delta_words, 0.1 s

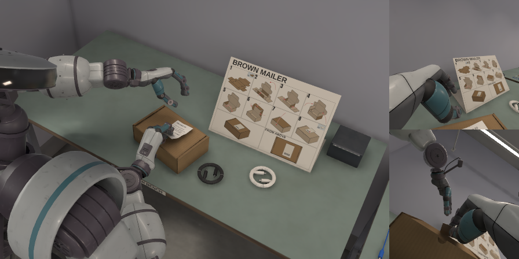R -64 1140 1073, 44 45 78, 22 -89 39, 0, tips 22 50 153, 30 65 155, 6 67 153. L -19 1077 1201, 61 77 -18, -61 32 -72, 37, tips 21 -29 153, 29 -87 154, 6 -87 154. Base. Camera 2053, 3 72 69, 100 -3 0

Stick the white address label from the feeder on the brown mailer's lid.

R right 0 tipaway 0t501508497i500493497m500497498 L right 0 tipaway 0 close 1t500500500i500500500 B500500500
